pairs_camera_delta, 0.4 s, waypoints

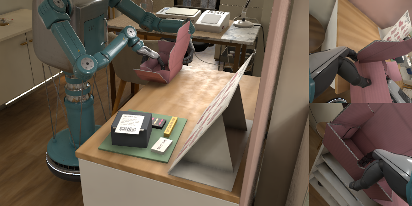R -7 -154 1685, 8 91 42, 98 2 -21, 69, tips 15 4 124, 21 89 125, 4 88 125. L 125 -251 1733, -68 48 -55, -65 -74 15, 72, tips 14 -6 124, 21 -89 125, 4 -96 125. Base. Camera 1486, 1 -88 -47

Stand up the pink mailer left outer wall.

R: position x=-2 y=+13 z=+5 rotation rx=-0.2 ry=-1.2 rz=+2.3 grip=-1 thumb thumb_x=+0 thumb_y=+0 thumb_z=+1 index index_x=+0 index_y=-1 index_z=+1 middle middle_x=+0 middle_y=+0 middle_z=+0 | L: position x=-4 y=+1 z=-13 rotation rx=+7.9 ry=-17.5 rz=-3.7 grip=-15 thumb thumb_x=+2 thumb_y=-3 thumb_z=+0 index index_x=+0 index_y=+0 index_z=+0 middle middle_x=+0 middle_y=+5 middle_z=+0 | base forward=+0 left=+0 turn_left=+0.0
